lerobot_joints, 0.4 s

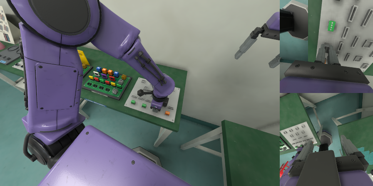R joints 131 23 67 58 -6 -134 81, 570 -187 320, 0 0 -100, 0 -100 0, 94. L joints 153 -3 30 122 -10 -40 -28, 383 72 27, 0 0 -100, 99 12 0, 14. Torso joints 642. Camera 114 33 541, 51 27 -82, 46 -89 0
{"right_j1.pos": 130.7, "right_j2.pos": 23.0, "right_j3.pos": 67.0, "right_j4.pos": 57.8, "right_j5.pos": -6.4, "right_j6.pos": -133.7, "right_j7.pos": 81.4, "right_grip.pos": 100, "left_j1.pos": 152.6, "left_j2.pos": -3.0, "left_j3.pos": 30.3, "left_j4.pos": 121.7, "left_j5.pos": -9.6, "left_j6.pos": -40.0, "left_j7.pos": -27.6, "left_grip.pos": 15, "t1.pos": 641.7}

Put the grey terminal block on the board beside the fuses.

{"right_j1.pos": 130.8, "right_j2.pos": 23.0, "right_j3.pos": 67.0, "right_j4.pos": 57.9, "right_j5.pos": -6.4, "right_j6.pos": -133.6, "right_j7.pos": 81.5, "right_grip.pos": 100, "left_j1.pos": 158.3, "left_j2.pos": 1.8, "left_j3.pos": 31.1, "left_j4.pos": 122.6, "left_j5.pos": -6.8, "left_j6.pos": -47.6, "left_j7.pos": -27.1, "left_grip.pos": 0, "t1.pos": 641.7}
